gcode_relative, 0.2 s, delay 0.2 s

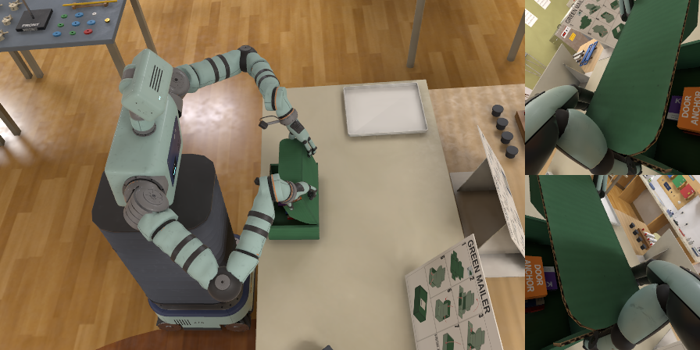R 489 -107 196, 1 1 -100, 81 59 2, 57, tips 11 4 104, 17 75 105, 3 73 105. L 492 99 196, 1 -1 -100, -81 59 -2, 57, tips 11 -4 104, 18 -74 105, 4 -73 106. Base. Camera 549 -963 1519, -11 58 -80, 99 4 -11

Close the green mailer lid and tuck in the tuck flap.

T1 G91 G1 X-11.6 Y-0.1 Z-13.6 A0.0 B0.0 C0.0 S43.3
T1 M100 (thumb) -0.9 1.9 -0.2
T2 G91 G1 X-12.1 Y-0.1 Z-13.7 A0.0 B0.0 C0.0 S42.4
